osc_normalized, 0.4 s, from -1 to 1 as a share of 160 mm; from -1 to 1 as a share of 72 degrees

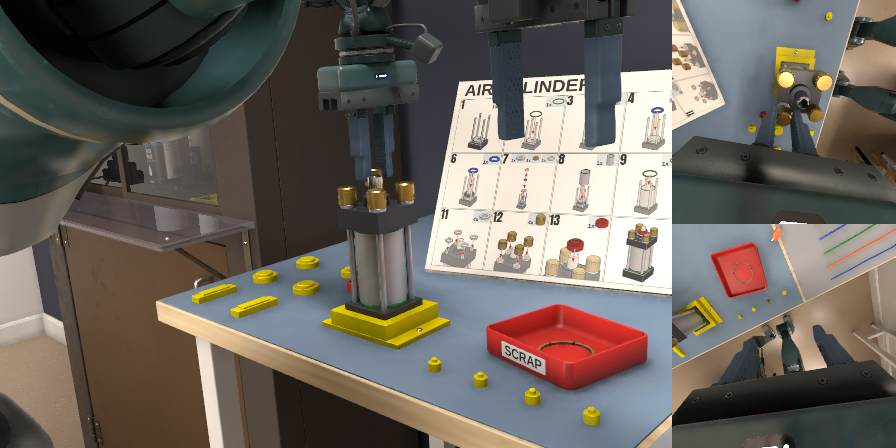R 361 -248 251, 1 0 -100, -23 -97 0, 78. L 470 52 185, 0 1 -100, -99 14 0, 20. Base. Camera -113 -530 310, 65 73 -22, 73 -68 -8

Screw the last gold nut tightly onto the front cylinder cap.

[0.000, 0.000, 0.000, 0.000, 0.000, 0.000, -0.41, 0.007, -0.002, -0.053, 0.000, 0.000, -0.171, 0.73, 0.000, 0.000, 0.000]
